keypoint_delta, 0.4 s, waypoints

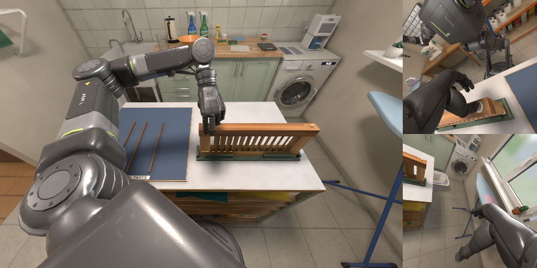R 541 218 -79, 0 100 0, 59 0 81, 96, tips 15 -12 123, 21 106 124, 4 106 125, -13 107 122, -28 104 102. L 15 341 335, 4 100 1, -19 0 98, 32, tips 15 -22 124, 24 -70 126, 7 -70 125, -10 -41 66, -21 -40 59. Base. Head 36 48. Camera 1412, -1 75 66, 100 1 0

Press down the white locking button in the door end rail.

R500500500t500500500 L500524501498501491497500500t500498500i500500500m500499501r500500499l499500499 B500500500 E501500
